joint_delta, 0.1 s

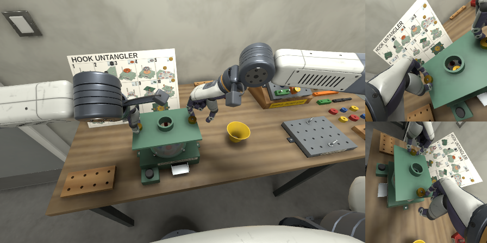R joints 109 60 -102 127 91 -52 15, 446 -133 169, 0 0 -100, 59 81 0, 24, tips 15 19 124, 14 74 125, 6 43 74, -10 40 66, -22 39 59. L joints 94 35 -83 132 61 -98 92, 441 72 171, 0 0 -100, -100 1 0, 10, tips 15 -29 124, 16 -64 126, 6 -44 70, -10 -40 63, -21 -39 56. Torso joints 665. Base. Head -10 49. Camera 127 -14 524, 65 -12 -75, -18 -98 0

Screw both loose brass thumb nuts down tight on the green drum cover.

R499471505505479501544496t500503500i501497500m500500499r500500499l500500500 L501498501500501499501490t502482494i502520493m500500497r500500497l500500499 B500500500 E499500
